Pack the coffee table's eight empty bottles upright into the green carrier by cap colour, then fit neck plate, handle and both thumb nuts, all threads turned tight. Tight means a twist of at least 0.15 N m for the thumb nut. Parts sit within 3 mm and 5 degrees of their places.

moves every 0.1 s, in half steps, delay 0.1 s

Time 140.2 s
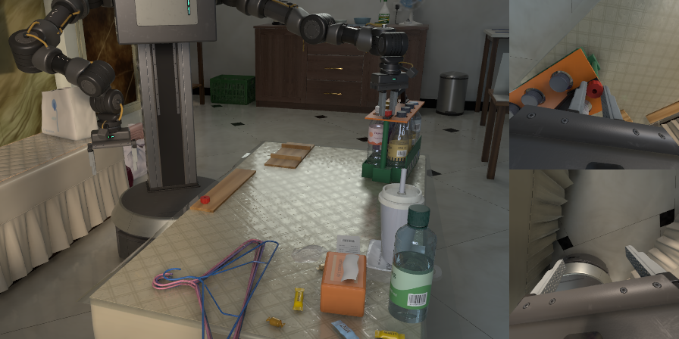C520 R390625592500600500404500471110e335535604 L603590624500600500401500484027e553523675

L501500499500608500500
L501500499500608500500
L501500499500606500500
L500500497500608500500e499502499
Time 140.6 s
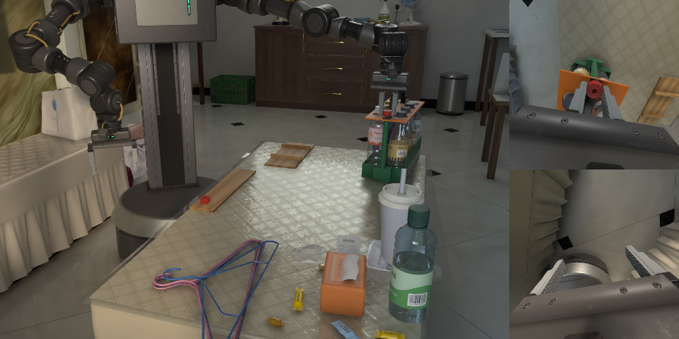C520 R390625592500600500404500471110e335535604 L604590624500600500420500560027e555518674

L500498497500608500500
L500498497500608500500e499502499
L500498497500606500500e499502499
L500498497500606500500
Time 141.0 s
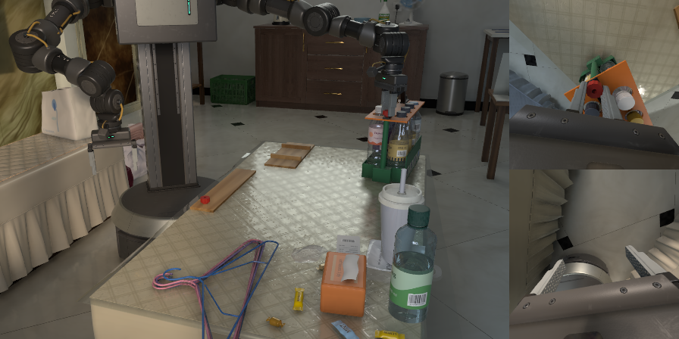C520 R390625592500600500404500471110e335535604 L604590624500600500477500597027e554519674

L497498497500606500500e499502499
L499498499500608500500
L499498499500608500500
L499498499500600500500
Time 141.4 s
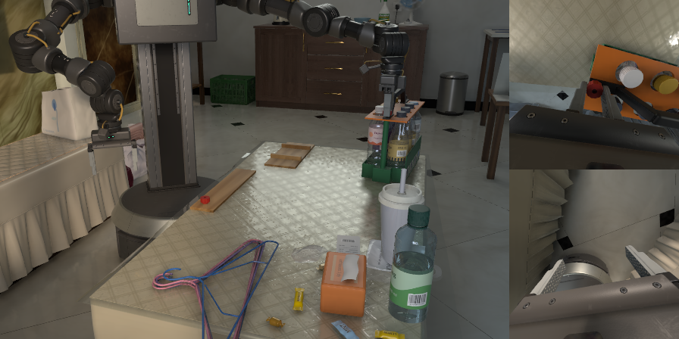C520 R390625592500600500404500471110e335535604 L604590623500600500561500579027e555518674

L499498499500562500500
L500498500500524500500
L500498500
hold
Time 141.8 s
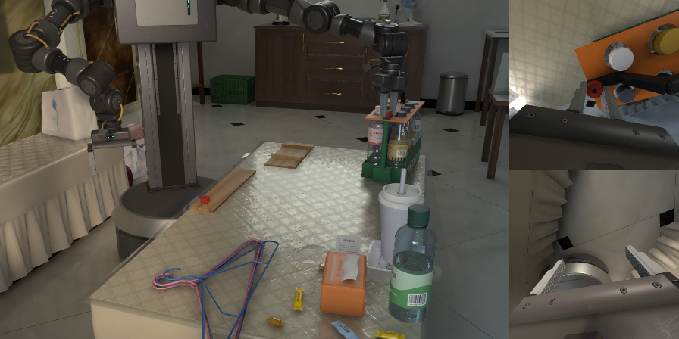C520 R390625592500600500404500471110e335535604 L603590623500600500586500551027e555516673

L500498500500500500512
hold
hold
hold
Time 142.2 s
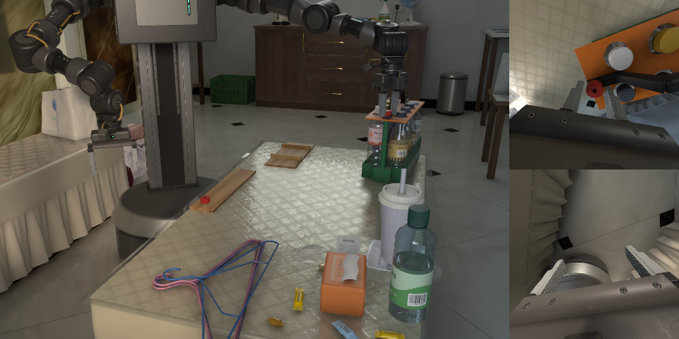C520 R390625592500600500404500471110e335535604 L604590623500600500586500551038e555516673

L500500500500492500500e497514503
L500500500500454500500e493532505
L500500500500412500500
L499500501500392500500e490534505
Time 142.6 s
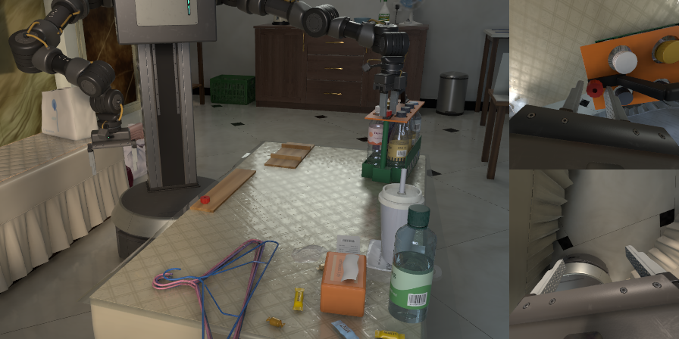C520 R390625592500600500404500471110e335535604 L604590623500600500565500576039e554521674

L499500501500390500500
L499502501500388500500
L500500500500388500500
L500500500500390500500
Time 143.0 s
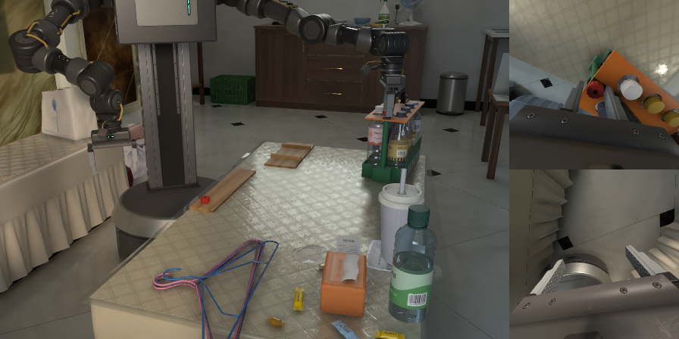C520 R390625592500600500404500471110e335535604 L604590623500600500488500599039e551528675

L500500500500388500500
L500500500501388499500
L499500499500388500500
L500500500500388500500
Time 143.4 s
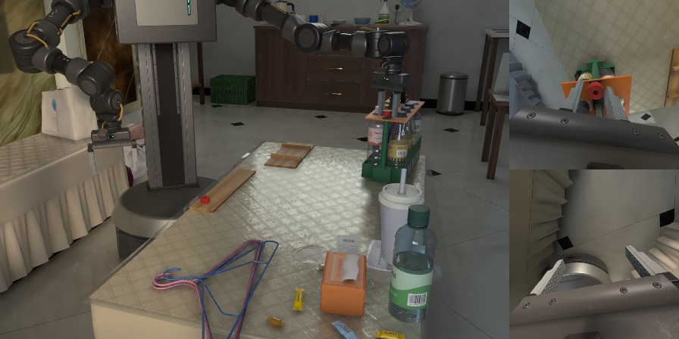C520 R390625592500600500404500471110e335535604 L603590623500600500425500567039e548533674

L500500500500388500500
L500500500500390500500
L500500500500390500500
L500498500501390499500
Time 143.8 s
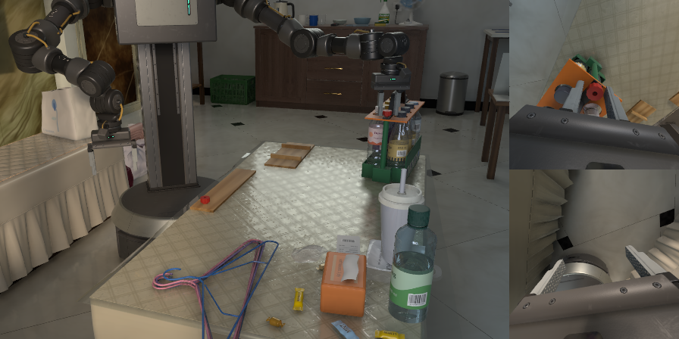C520 R390625592500600500404500471110e335535604 L604590623500600500402500480039e543538672

L500500500501388499500
L500500500500388500500
L500500500500390500500
L500498500500390500500
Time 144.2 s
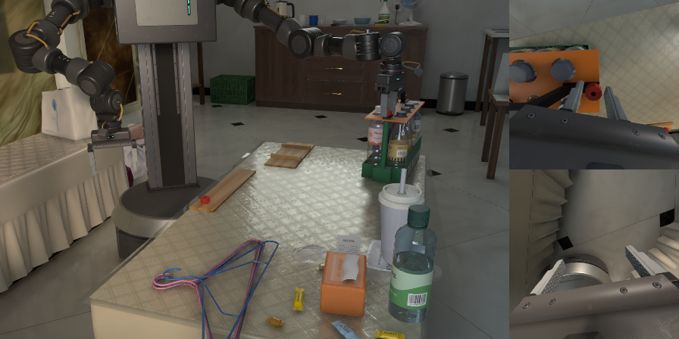C520 R390625592500600500404500471110e335535604 L604590623500600500440500420039e542538671

L500498500500390500500
L500498500500390500500
L499500501500388500500e500462473
L500500500501388499500
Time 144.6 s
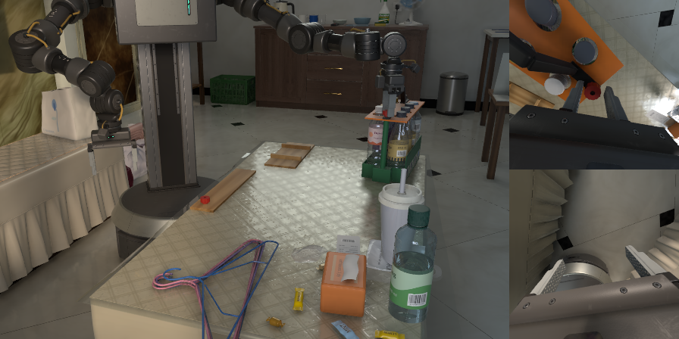C520 R390625592500600500404500471110e335535604 L604590623500600500528500404039e542531665

L500498500501390499500
L500498500500390500500
L500500500500388500500
L500500500500390500500
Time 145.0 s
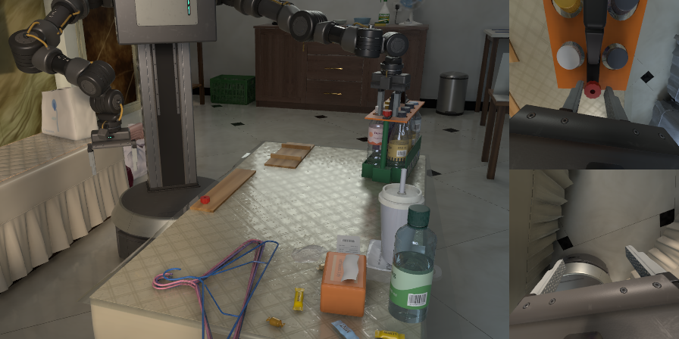C520 R390625592500600500404500471110e335535604 L604590623500600500590500456039e543521661

L500498500500390500500e503486497
L500498500500390500500e497504500
L501500501501388499500e497506500
L500500500500388500500e500500500
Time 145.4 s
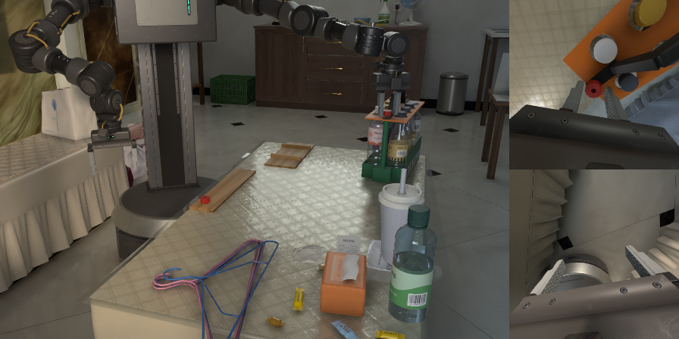C520 R390625592500600500404500471110e335535604 L604590623500600500597500525039e543519660

L500500500500394500500e499498499
L500500500500434500500
L500500500500474500500
hold
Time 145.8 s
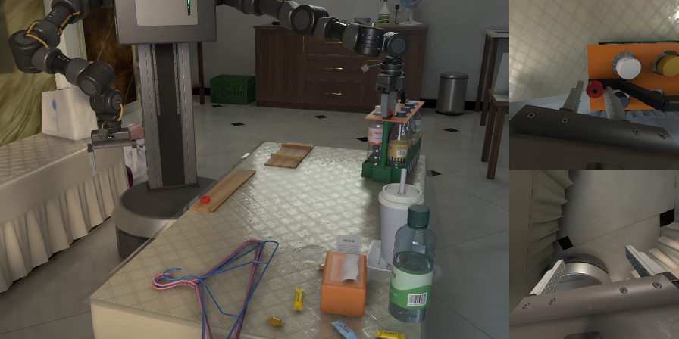C520 R390625592500600500404500471110e335535604 L604590623500600500565500576039e543519660

hold
L499498501500502500483
hold
L500500500
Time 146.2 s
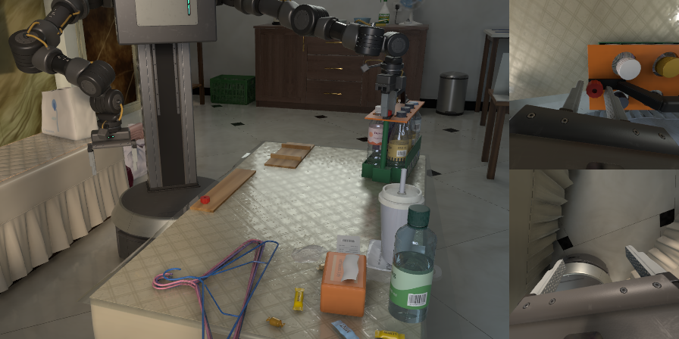C520 R390625592500600500404500471110e335535604 L603590623500600500565500576039e543519660

hold
hold
hold
L500500500500508500494
L500500500500546500500
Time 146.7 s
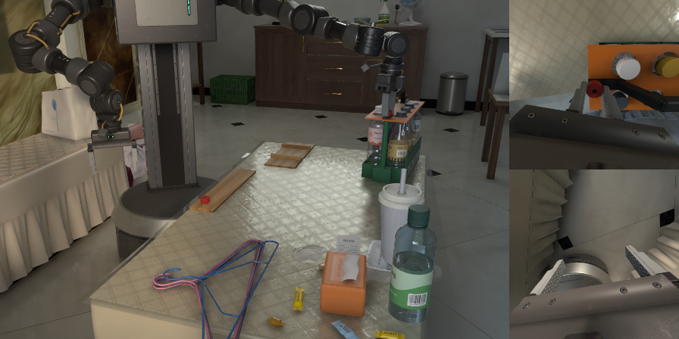C520 R390625592500600500404500471110e335535604 L604590623500600500565500576027e543519660

L500500500500586500500
L500500500500606500500e494536510
L500500500500612500500
L501500501500612500500
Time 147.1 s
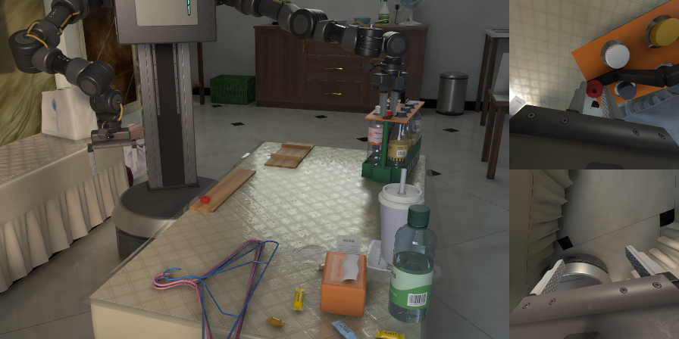C520 R390625592500600500404500471110e335535604 L603590623500600500597500523027e542526662

L501500501500612500500
L501500501500610500500
L501500501500612500500
L501500501500614500500
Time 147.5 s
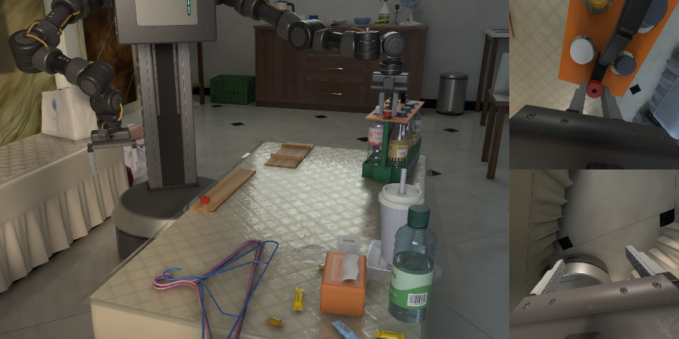C520 R390625592500600500404500471110e335535604 L603590623500600500583500445027e542533667

L501500501500614500500
L501500501500614500500
L501500501500612500500
L503500500500612500500
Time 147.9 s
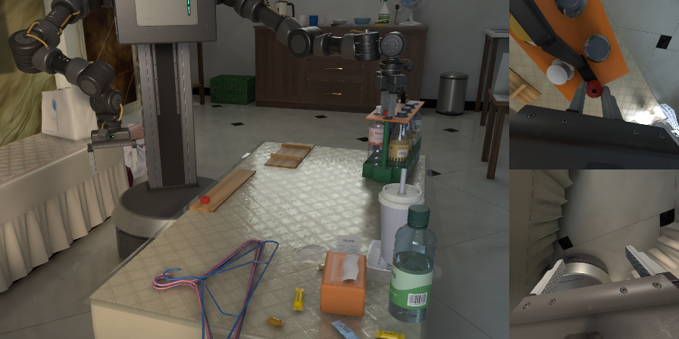C520 R390625592500600500404500471110e335535604 L603590623500600500515500401027e542538671

L503500500500612500500
L503500500500612500500
L501500499500612500500
L501500499500612500500
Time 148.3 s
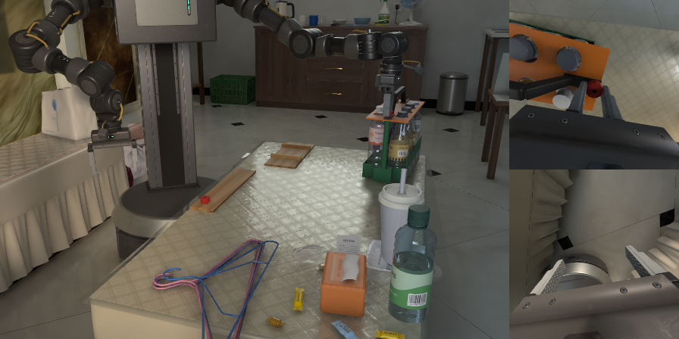C520 R390625592500600500404500471110e335535604 L603590623500600500446500416027e543538672

L501500499500612500500
L500500497500614500500e523470507
L500500497500614500500
L500500497500614500500
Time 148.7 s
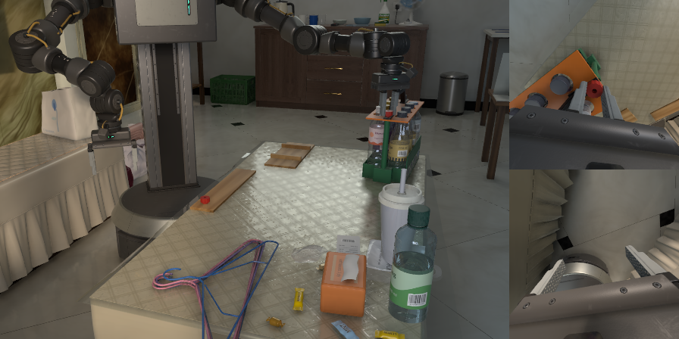C520 R390625592500600500404500471110e335535604 L604590624500600500402500482027e547534674

L500500497500612500500
L498500496500612500500
L497498497500612500500
L497498497500612500500
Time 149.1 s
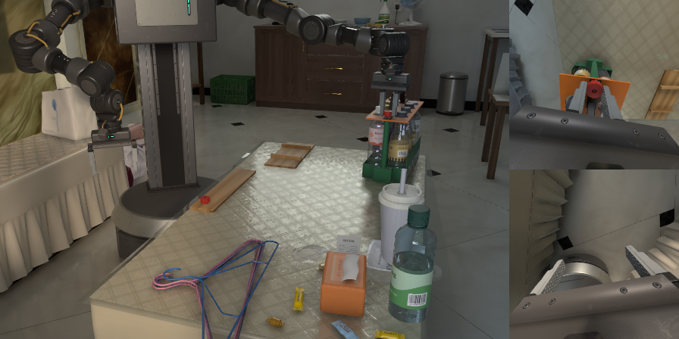C520 R390625592500600500404500471110e335535604 L604590623500600501420500561027e552526674

L497498497500614500500
L496498499500612500500
L497498500501612501500
L497500500501612501500e500498500
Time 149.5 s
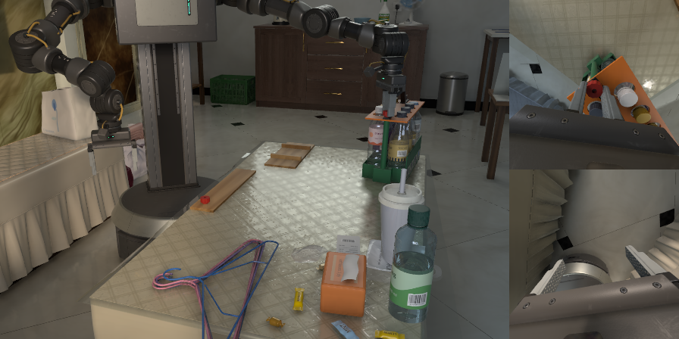C520 R390625592500600500404500471110e335535604 L604590623501600500501500600027e554518673

L499498501501612501500
L499498501501612501500
L500498503500604500500
L500498503500566500500
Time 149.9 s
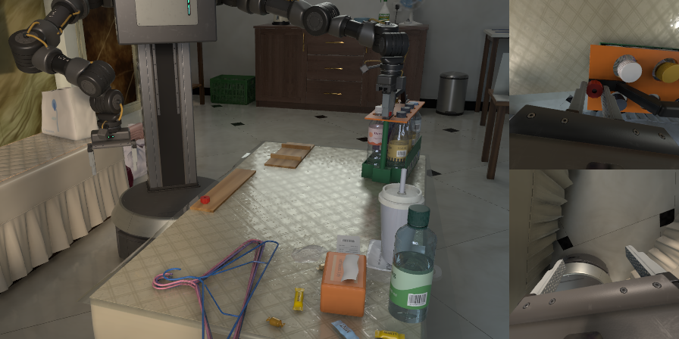C520 R390625592500600500404500471110e335535604 L603590623500600500567500574027e554517673

hold
L502498504500504500500
hold
L502498504500498500512
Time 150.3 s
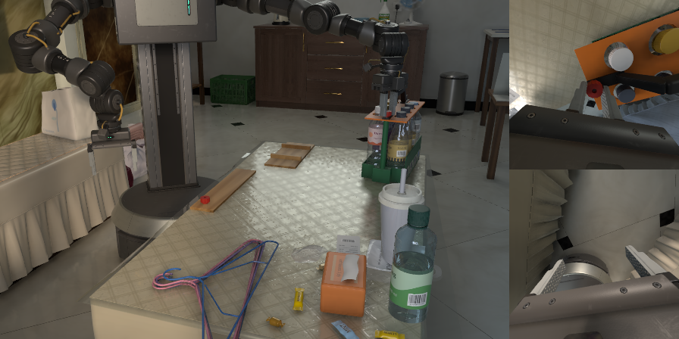C520 R390625592500600500404500471110e335535604 L603590622500600500586500551027e555517673

hold
hold
L500500500500500500500
L499500499501498501500e497506500
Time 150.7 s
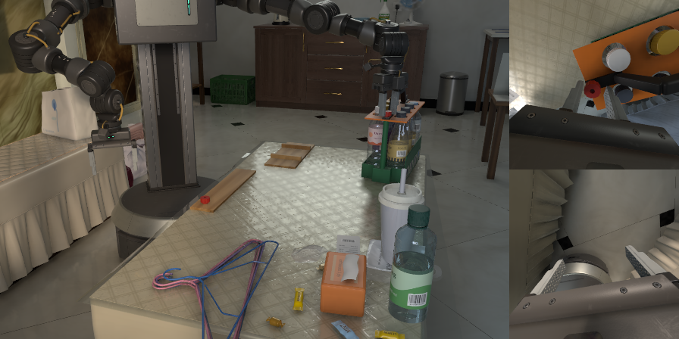C520 R390625592500600500404500471110e335535604 L604590623500600500586500551039e555517674

L497502497500484500500e494520500
L497506497500464500500e492530503
L499506499500434500500
L500502500500408500500
